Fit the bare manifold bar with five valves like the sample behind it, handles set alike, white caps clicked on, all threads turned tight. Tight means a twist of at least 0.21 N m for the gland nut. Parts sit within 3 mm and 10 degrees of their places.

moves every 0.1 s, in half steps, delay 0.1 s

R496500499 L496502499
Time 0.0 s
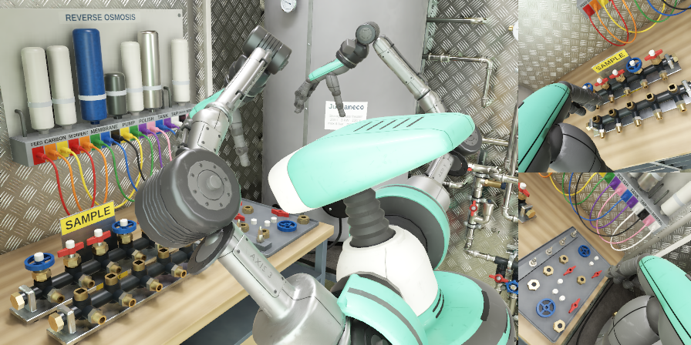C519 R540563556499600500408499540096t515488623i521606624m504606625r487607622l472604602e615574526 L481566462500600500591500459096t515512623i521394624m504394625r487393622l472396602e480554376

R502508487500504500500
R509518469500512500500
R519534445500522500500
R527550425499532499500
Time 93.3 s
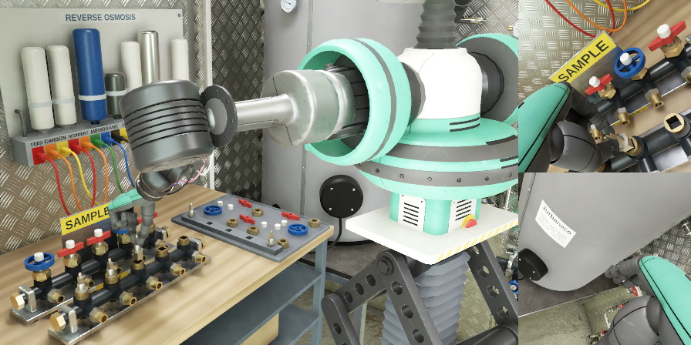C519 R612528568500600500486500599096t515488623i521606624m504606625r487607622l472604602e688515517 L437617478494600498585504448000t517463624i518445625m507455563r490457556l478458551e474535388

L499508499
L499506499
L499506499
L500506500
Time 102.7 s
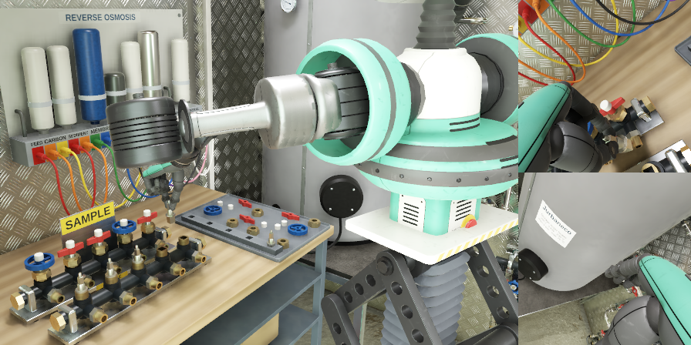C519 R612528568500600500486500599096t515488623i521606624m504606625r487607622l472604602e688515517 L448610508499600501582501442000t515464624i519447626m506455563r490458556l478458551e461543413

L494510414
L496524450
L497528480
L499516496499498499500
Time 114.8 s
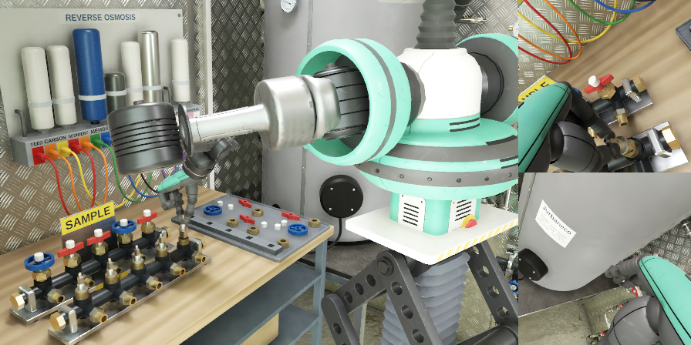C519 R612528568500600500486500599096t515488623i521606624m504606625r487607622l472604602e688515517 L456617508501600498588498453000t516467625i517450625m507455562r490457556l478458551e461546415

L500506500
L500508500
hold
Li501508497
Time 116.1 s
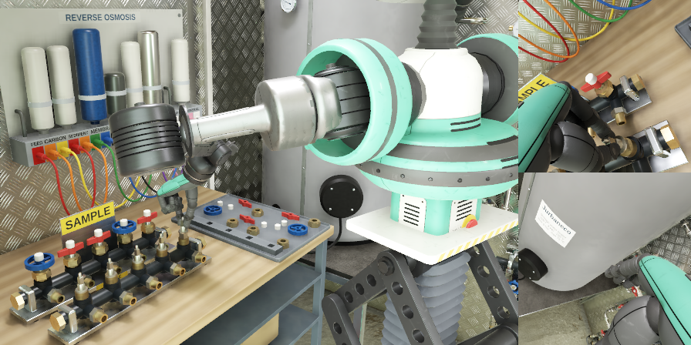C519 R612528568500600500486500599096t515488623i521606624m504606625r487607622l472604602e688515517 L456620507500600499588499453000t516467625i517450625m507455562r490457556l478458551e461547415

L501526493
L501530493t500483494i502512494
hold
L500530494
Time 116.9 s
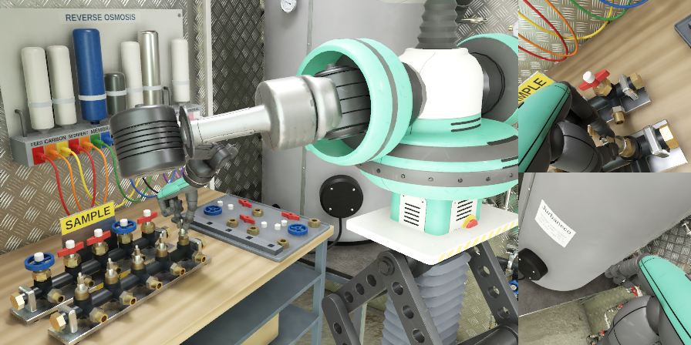C519 R612528568500600500486500599096t515488623i521606624m504606625r487607622l472604602e688515517 L456621507500600499588500453000t515466624i516448626m507455562r490457556l478458551e461547415

L503528492m500501504r500501503l501501503
L504530493t501492498m500501504r500501503l501501503
L503534494r500501502
L503536494m500500502r500501502
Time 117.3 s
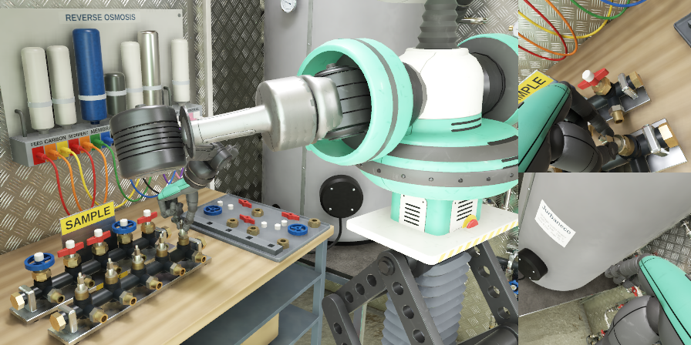C519 R612528568500600500486500599096t515488623i521606624m504606625r487607622l472604602e688515517 L456622507500600499588500453000t514465624i516446625m507456567r490458559l479460554e461547415

L501538493l500500501
L503536492
L503534492
hold
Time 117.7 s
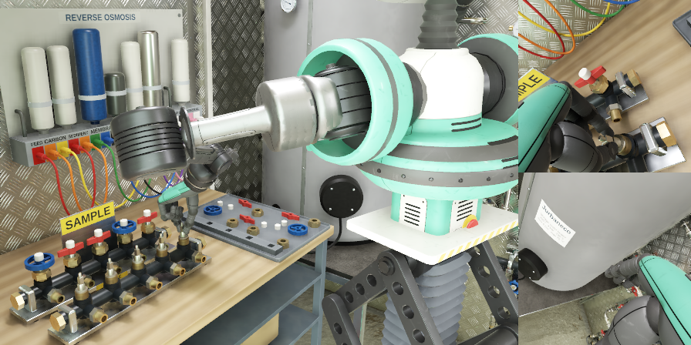C519 R612528568500600500486500599096t515488623i521606624m504606625r487607622l472604602e688515517 L456624507500600500588500453000t514465624i516446625m507456568r490459561l478460555e461548415

hold
L501530493m500500501e499500507
L504532493
L504536493r500500501l501500501
L504538493
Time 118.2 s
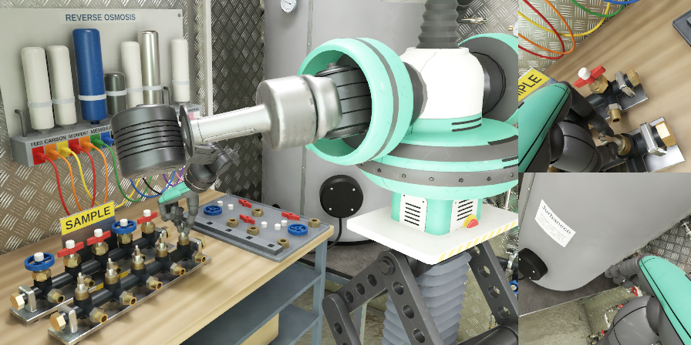C519 R612528568500600500486500599096t515488623i521606624m504606625r487607622l472604602e689515517 L457624507500600500588500453000t514465624i516446625m507456569r490459561l478460555e461547416

L503540492
L501542490
Lt501491498i502512497
Lt501488497i502511497
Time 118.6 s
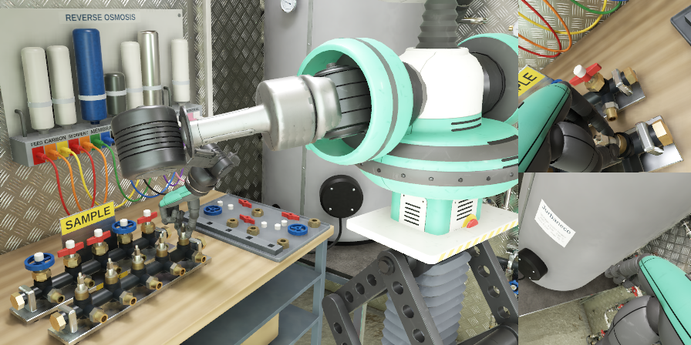C519 R612528568500600500486500599096t515488623i521606624m504606625r487607622l472604602e689515517 L457626508500600499588500453002t515468625i516445626m507456569r490459562l479460556e461548417

Lt501486496i502512496r500500499l500500499
Lt501485496i502513495m500500499
Lt501484495i502515494r500500498
L503530489t502483495m500500498l500500499
L503532489t502482494i503517493
L502536487t501480494i503518493r500499499l500500499
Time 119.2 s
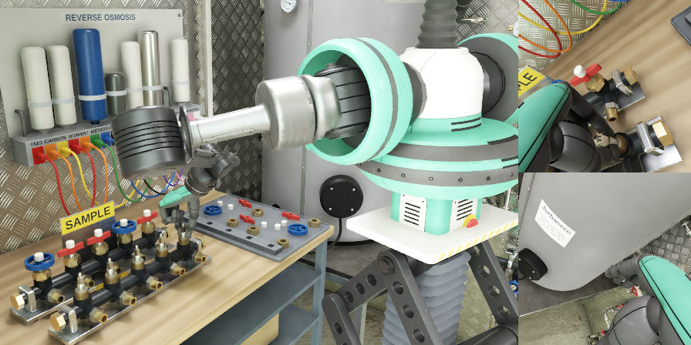C519 R612528568500600500486500599096t515488623i521606624m504606625r487607622l472604602e689515517 L457626508500600500588500452002t515468625i516446626m507456568r490459560l479460555e461548417

L502538487t502479493i504519492m500500499
hold
Lt502477492i504521491m500499498r499500499l500499499
hold
L503538486t502475491i504523490r500499498l500499499
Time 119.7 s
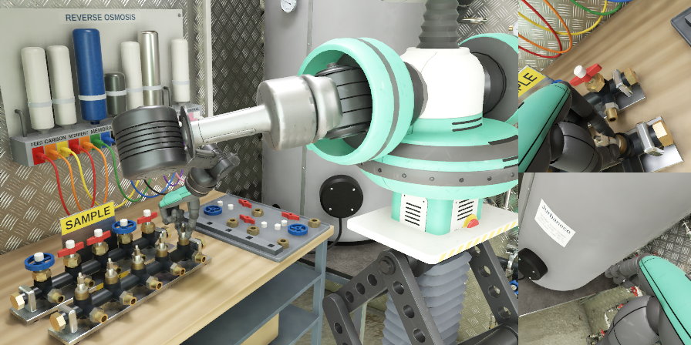C519 R613528568500600500486500599096t515488623i521606624m504606625r487607622l472604602e689515517 L457626508499600500588501452002t515468625i516446626m507455565r490458559l478459553e461548417

L502536487t501480494i503518493
L501526490t501493498i501506498r500500501
L501514496t500501500i500499500r500501501l500501501
L500506497t500502500i500499500
L500500500t500502500i500498500
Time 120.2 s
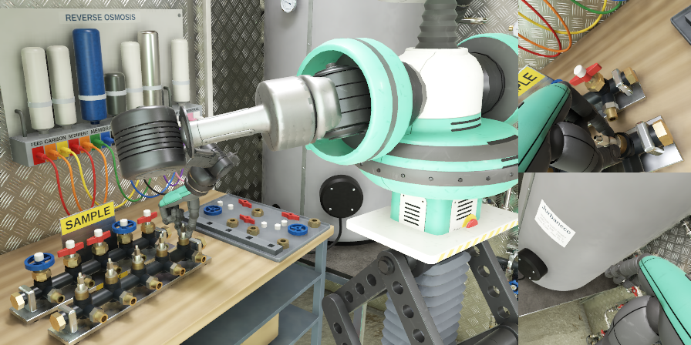C519 R612528568500600500486500599096t515488623i521606624m504606625r487607622l472604602e689515517 L457626508500600499588499453004t515469625i516445626m507455565r490458559l478459553e461548417

L504486507499502499500t500502500i499497500
L510472518500508500500t500505500i499492500m500500502r500500501
L525472551503520500500t500509499i499486499m500502504r500501504l501501502
L538486581501534499500t500512499i499484499m500500503r500501505l501501503
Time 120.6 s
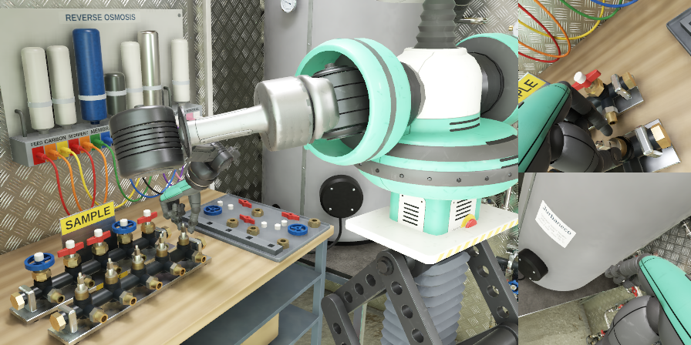C519 R612528568500600500486500599096t515488623i521606624m504606625r487607622l472604602e688515517 L458622510501600499586499449011t515473625i516440626m507455566r490459559l478460554e461548417

L549498606500544500500t500511500i499486500m500500502r500501505l501501503e491512579
L550504616500548500500t500506500m500500502r500500502l501501503e495512592
L553512619501548501500t500501500m499501505r500500502l500500502e502516596
L554518618503548500500l500500502e511518593
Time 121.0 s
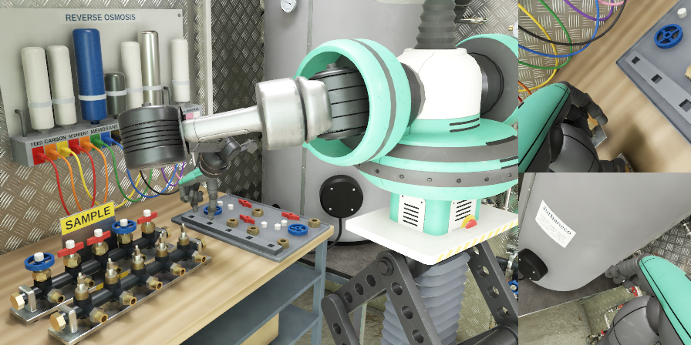C519 R612528568500600500486500599096t515488623i521606624m504606625r487607622l472604602e688515517 L467622532501600498567498426030t515485624i515423626m507456570r490460565l479461558e459550432

L553526616503548500500m500500503e518520595
L551532612503546500500e525520596
L547536602503542500500
L539534588503536500500
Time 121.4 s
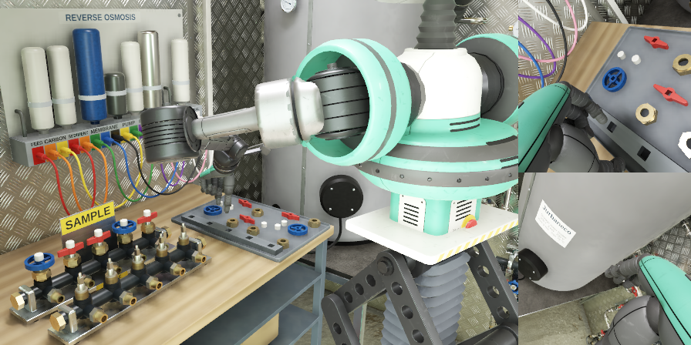C519 R612528568500600500486500599096t515488623i521606624m504606625r487607622l472604602e688515517 L478628555500600499539499408029t515484624i515423626m506457574r490460566l479461559e462554452

L524538555503524500500
L511538526
L503528506
hold
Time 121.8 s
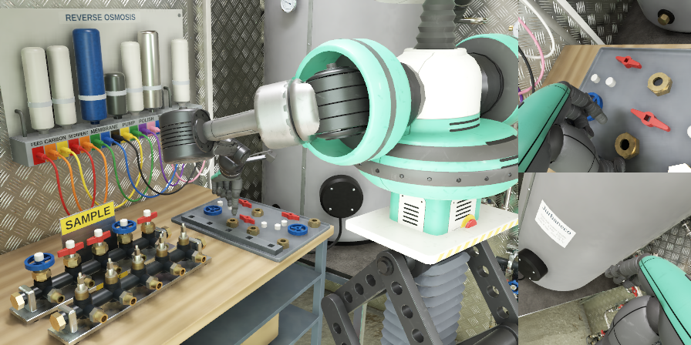C519 R612528568500600500486500599096t515488623i521606624m504606625r487607622l472604602e688515517 L483635565500600500526500403029t515484624i515423626m506457574r490460566l479461559e468558463

hold
L499500499500502500500
hold
L499500499500500500500
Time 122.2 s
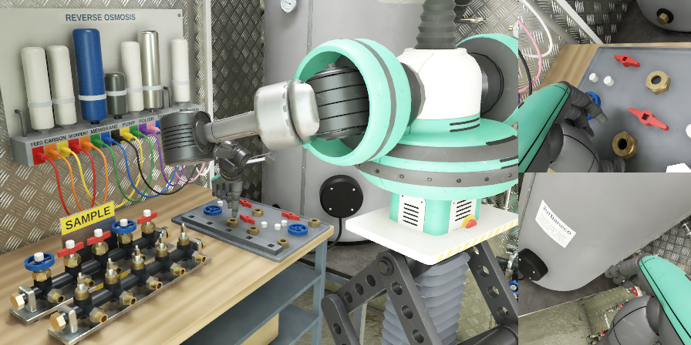C519 R612528568500600500486500599096t515488623i521606624m504606625r487607622l472604602e688515517 L483636565500600500525500403029t515484624i515423626m506457574r490460566l479461559e468558463

hold
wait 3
L501516501500498500500
L501530501500496500500
L501538501
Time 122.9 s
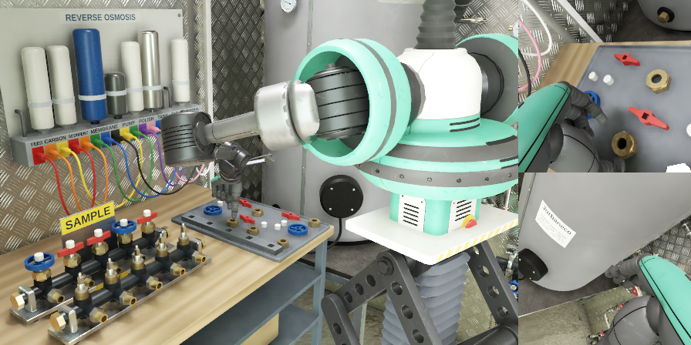C519 R612528568500600500486500599096t515488623i521606624m504606625r487607622l472604602e688515517 L483638565500600500527500404029t515484624i515423626m506457574r490460566l479461559e468559463

L500534500
L500530500e508508509
L499526499
L500514500
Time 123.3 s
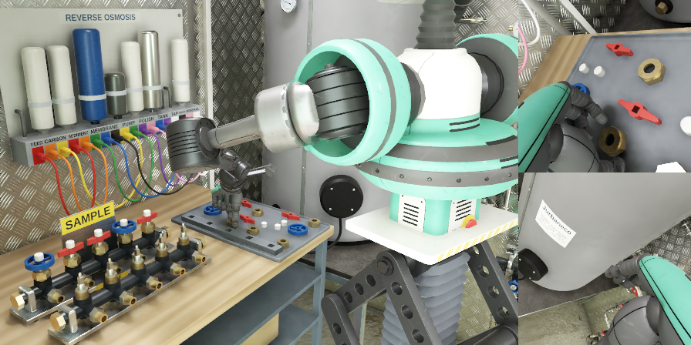C519 R612528568500600500486500599096t515488623i521606624m504606625r487607622l472604602e688515517 L483645565500600500527500404029t515484624i515423626m506457574r490460566l479461559e470562465

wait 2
Li501500500
Lt500497500i501503500
L500502500t500495500i501505500
L500500500
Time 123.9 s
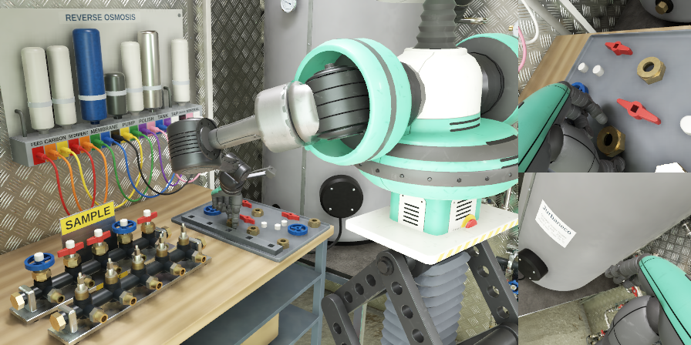C519 R612528568500600500486500599096t515488623i521606624m504606625r487607622l472604602e688515517 L483645565500600501527501404028t515483624i515423625m506457574r490460566l479461559e471563465

Lt500496500i500505500
L500500497t500496500i500505500
Lt500496500i500505500
Lt500496500i500506500
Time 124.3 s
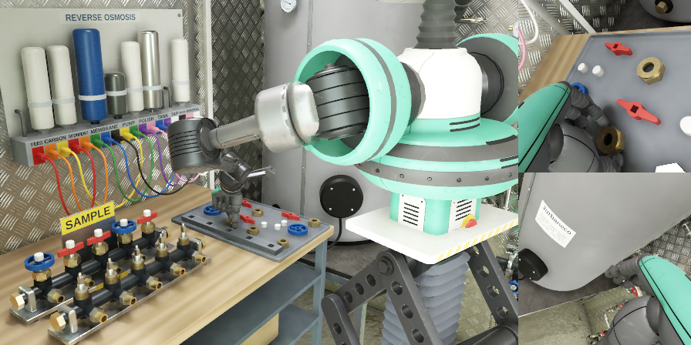C519 R612528568500600500486500599096t515488623i521606624m504606625r487607622l472604602e688515517 L483645565500600500527500404020t515477624i515428626m506457574r490460566l479461559e471563465

Lt500496500i500506500
L500500500t500500499i500502500
Lt500495498i501506498
L499496499t501489498i502512497m500500497r500500497l500500498
L497478494500498500500t501485497i502514496l501500497
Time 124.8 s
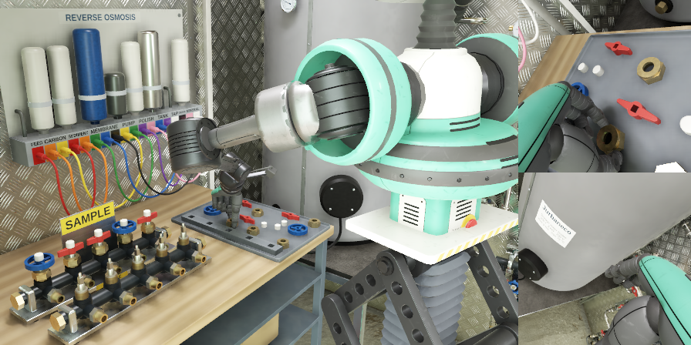C519 R612528568500600500486500599096t515488623i521606624m504606625r487607622l472604602e688515517 L483645565500600500527500404017t515476624i515431626m506457574r490460566l479461559e471563465

L492456486500494500500m500500497r500500497
L476444459500482500500i501514496m500500497r500500497l501499497
L460442428500470500500m500500497r500500497
L446440405500462500500t502486497m500500497r500500497l500500498e461468412
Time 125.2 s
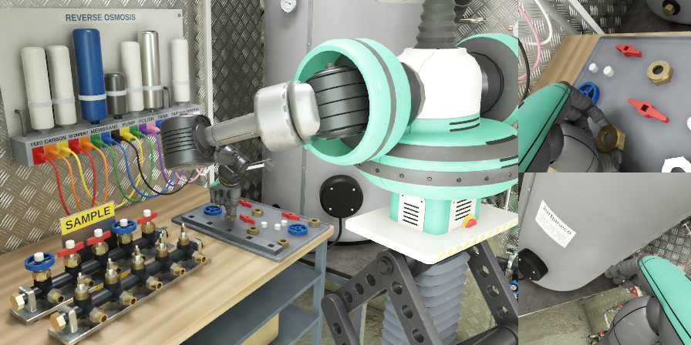C519 R612528568500600500486500599096t515488623i521606624m504606625r487607622l472604602e688515517 L481638562500600500533500405015t515475624i515433625m507456570r490460562l479461556e467560461

L441434398500458500500m500500497r500500497l500500498e465462405
L440434393499456499500e472462404
L441436392499454499500m500500497r500499498l500499498e481464404
L440434393499454499500
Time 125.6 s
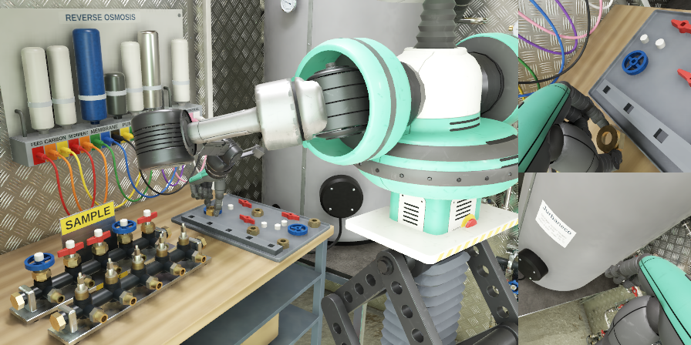C519 R612528568500600500486500599096t515488623i521606624m504606625r487607622l472604602e689515517 L469626542500600501558501418015t515475624i515433625m507456566r490460559l479460553e460553441

L439434392497456500500
L437448388497454500500m500499498r499499499l500499499
L433464384499452499500
L432482382499450499500
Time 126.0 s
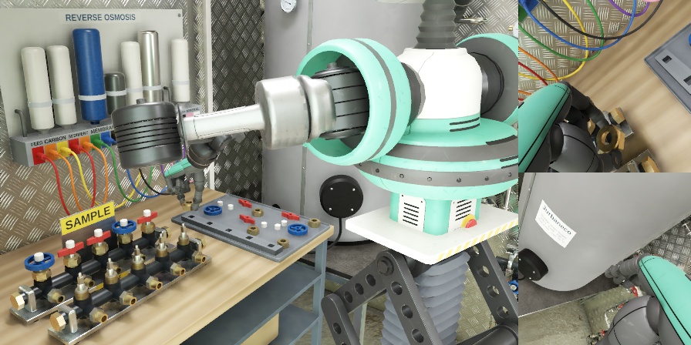C519 R612528568500600500486500599096t515488623i521606624m504606625r487607622l472604602e688515517 L457613520500600501580501440015t515475624i515433625m507456564r490459557l478459552e460546422

L432494379499450499500r500499499
L430500378499450501500
L430500378499450501500
L430500378497450500500
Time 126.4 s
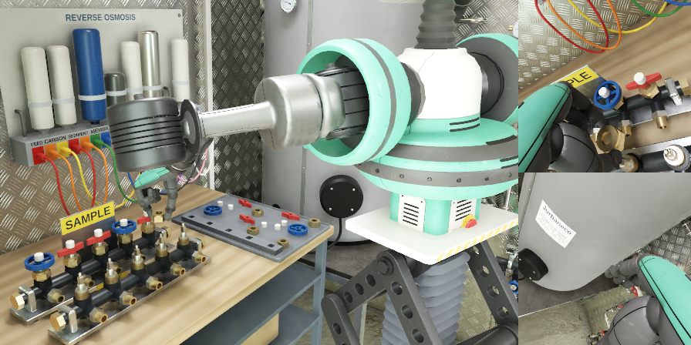C519 R612528568500600500486500599096t515488623i521606624m504606625r487607622l472604602e688515517 L443611495500600501596500471016t515475624i515433625m507455563r490458556l478459551e464541404

L432498379499448499500
L432500379500448500500
L432500382500450500500
L437500391500454500500e526488463
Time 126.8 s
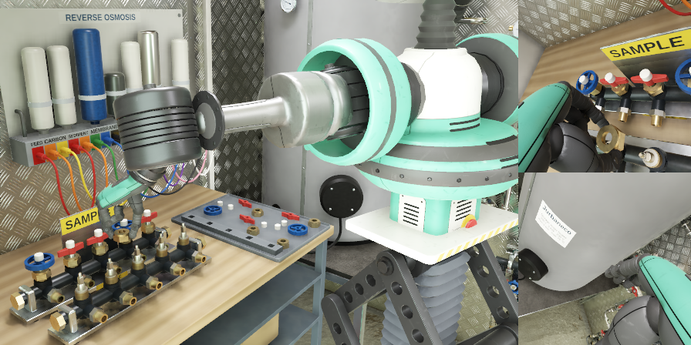C519 R612528568500600500486500599096t515488623i521606624m504606625r487607622l472604602e688515517 L431611474500600500600500503016t515475624i515433625m507455563r490458556l478459551e471536392

L444500403499460501500e520496475
L462512433499474501500
L479524464497486500500
L493522487499494499500t500485496
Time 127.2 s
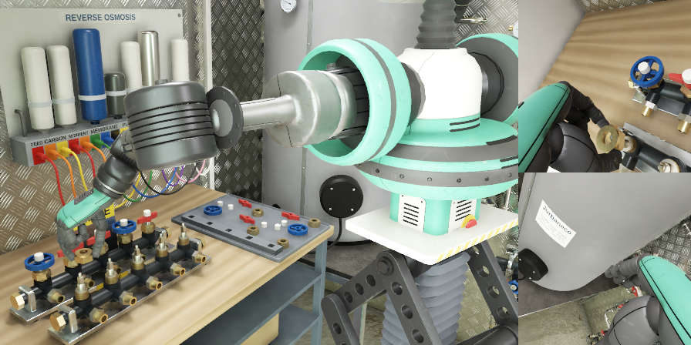C519 R612528568500600500486500599096t515488623i521606624m504606625r487607622l472604602e688515517 L418612451500600501594500534016t515475624i515433625m507455563r490458556l478459551e476534386

L499508499500498500500
hold
L501500501
hold
